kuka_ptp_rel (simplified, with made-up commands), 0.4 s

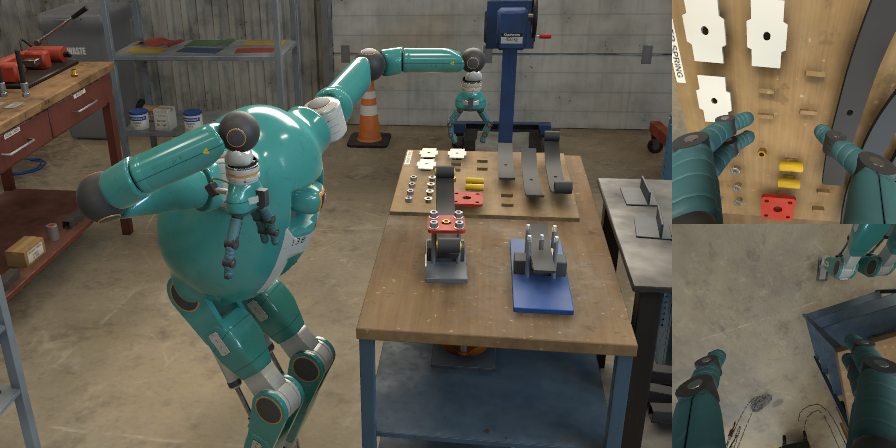R joints 127 133 -70 122 119 -113 -67, 269 -459 232, 0 0 -100, 0 100 0, 126, tips 0 -75 146, 12 74 147, -12 74 147. L joints 122 120 -101 79 -76 91 0, 357 663 112, -2 0 -100, 96 29 -2, 66, tips 0 42 145, 12 -41 146, -12 -41 146. Torso joints 381. Base. Camera 996 -1586 886, -40 82 -41, 91 42 -4

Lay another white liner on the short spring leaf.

L: PTP_REL {A1 -4.67, A2 0.77, A3 -5.31, A4 -13.36, A5 4.30, A6 -4.70, A7 -17.50}
L: GRIP(66.7)
